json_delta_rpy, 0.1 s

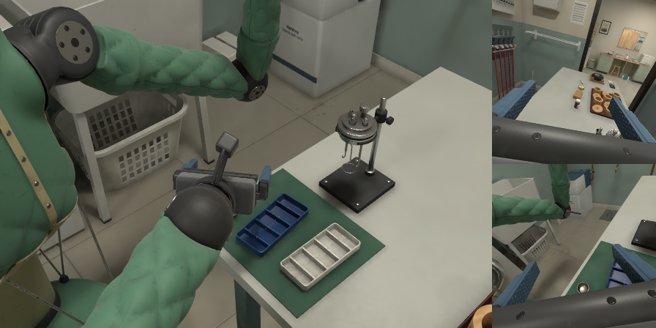R 480 187 115, -30 85 -43, 94 33 0, 110. L 540 571 390, 98 -20 -7, -20 -98 0, 110. Camera 805 -329 698, -36 63 -68, 88 48 -2

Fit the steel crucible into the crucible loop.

{"right": {"position": {"x": -0.2, "y": -2.8, "z": -7.1}, "rotation": {"roll": -0.5, "pitch": -0.1, "yaw": -0.3}}, "left": {"position": {"x": -0.9, "y": -0.5, "z": 0.6}}}
